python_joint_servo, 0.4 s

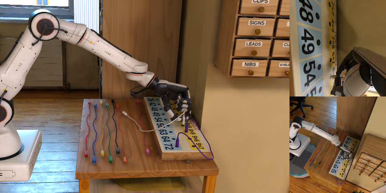R joints -15 25 98 -89 28 31, 793 56 836, 36 -63 -69, 87 49 0, 0, tips 23 54 154, 26 79 157, 10 64 89, -15 61 80, -31 59 72. Torso joints 332. Base. Camera 454 -1250 1438, 12 93 -35, 99 -11 5
arm.servo_j([-0.257, 0.436, 1.717, -1.560, 0.491, 0.547])
arm.gripper.move(0.000)
arm.move_thumb(0.023, 0.054, 0.154)
arm.move_index(0.026, 0.079, 0.157)
arm.move_middle(0.010, 0.064, 0.089)
arm.move_ring(-0.015, 0.061, 0.080)
arm.move_little(-0.031, 0.059, 0.072)
torso.move(0.332)
base.move(0.000, 0.000, 0.000)

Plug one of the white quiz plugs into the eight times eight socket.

arm.servo_j([-0.260, 0.443, 1.715, -1.558, 0.493, 0.548])
arm.move_thumb(0.022, 0.053, 0.154)
arm.move_index(0.026, 0.080, 0.157)
arm.move_ring(-0.015, 0.061, 0.079)
arm.move_little(-0.030, 0.059, 0.072)
